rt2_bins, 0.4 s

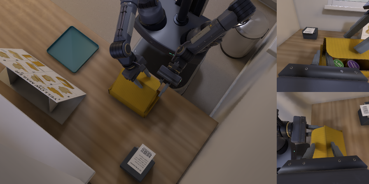R 520 58 168, -3 56 -83, 100 -5 -7, 54. L 518 137 112, 94 -6 -34, -8 -100 -3, 19. Base. Camera 1006 247 1513, -30 -13 -95, -53 85 5

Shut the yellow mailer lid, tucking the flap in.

0 128 128 128 128 128 128 147 111 129 135 128 128 128 209 128 128 128
